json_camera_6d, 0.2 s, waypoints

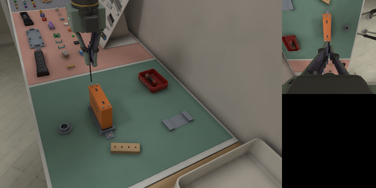R -144 -100 607, -8 75 66, -89 24 -39, 2. Base. Camera 551, 9 -74 -66
{"arm": {"position": [-0.144, -0.100, 0.607], "rotation": [0.449, 0.614, -0.649, -0.890, 0.242, -0.387], "gripper": 0.002}, "base": [0.000, 0.000, 0.000]}

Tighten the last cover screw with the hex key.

{"arm": {"position": [-0.144, -0.100, 0.607], "rotation": [0.448, 0.614, -0.649, -0.890, 0.241, -0.386], "gripper": 0.000}, "base": [0.000, 0.000, 0.000]}
